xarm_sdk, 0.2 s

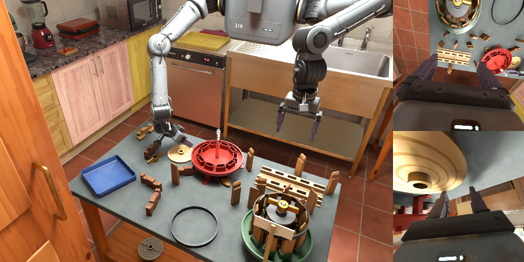R 330 -209 829, -58 33 -75, -50 -87 0, 50. L 536 312 1195, 0 0 -100, 0 -100 0, 94. Base. Camera 1353 395 1731, -72 -39 -58, -47 88 0
right.set_servo_cartesian([330.3, -208.8, 828.8, 179.9, 41.8, -29.9])
right.set_gripper_position(454)
left.set_servo_cartesian([535.8, 311.9, 1195.0, -179.8, 0.1, 0.0])
left.set_gripper_position(850)
base.move(0.0, 0.0, 0.0)

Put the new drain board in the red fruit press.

right.set_servo_cartesian([331.1, -208.5, 835.8, 179.9, 41.8, -30.9])
left.set_servo_cartesian([535.8, 312.1, 1195.0, -179.8, 0.1, 0.0])
